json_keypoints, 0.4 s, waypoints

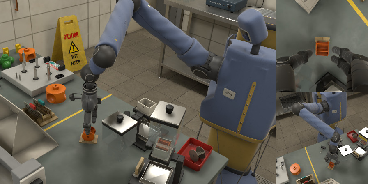R 771 -494 88, 0 -2 -100, -86 -51 1, 55, tips 0 -39 176, 15 38 178, -15 38 178. Base. Camera 1635 218 975, -74 -41 -53, -53 85 8
{"arm": {"points": [771.5, -491.6, 208.3, 803.3, -475.5, 87.8, 739.1, -513.4, 88.9], "thumb": [0.0, -39.1, 176.3], "index": [15.2, 37.9, 177.8], "middle": [-15.2, 38.1, 178.2]}, "base": [0.0, 0.0, 0.000]}

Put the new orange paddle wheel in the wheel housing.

{"arm": {"points": [770.1, -491.5, 186.3, 803.2, -475.8, 66.1, 738.9, -513.7, 66.6], "thumb": [0.0, -38.9, 176.3], "middle": [-15.2, 38.3, 178.2]}, "base": [-0.1, 0.0, 0.000]}
